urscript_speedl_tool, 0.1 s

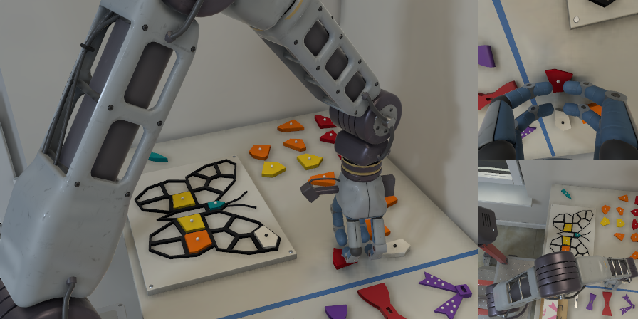R 157 646 757, 0 100 0, -13 0 99, 14, tips 18 -15 130, 18 15 131, -18 15 130, -18 -15 130. Base. Camera 1468, -3 52 85, 100 5 0

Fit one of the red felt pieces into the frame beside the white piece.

speedl(in_tool([0.005, 0.001, 0.037, 0.00, 0.00, 0.00]), a=5)
rq_move(246)
set_thumb([0.000, 0.009, 0.000])
set_index([0.000, 0.000, 0.000])
set_middle([0.000, -0.010, 0.000])
set_ring([0.000, 0.010, 0.000])
set_base([0.000, 0.000, 0.00])
